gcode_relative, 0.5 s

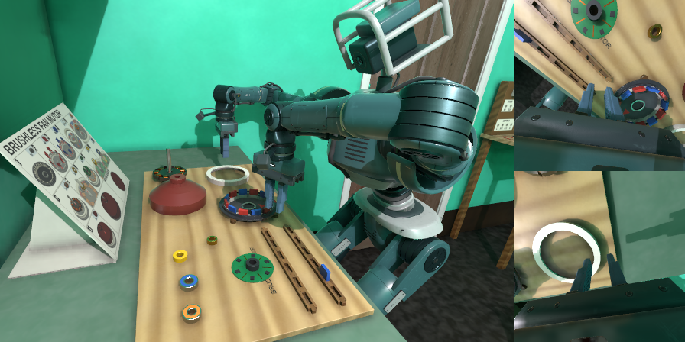R 387 -336 78, -1 1 -100, -1 -100 -1, 28. L 365 108 97, 1 1 -100, 54 -84 0, 20. Base. Camera 611 671 431, -31 -87 -38, -95 31 5

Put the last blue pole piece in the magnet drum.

T2 G91 G1 X-18.8 Y67.1 Z-4.5 A-0.5 B-0.3 C19.9 S19.9
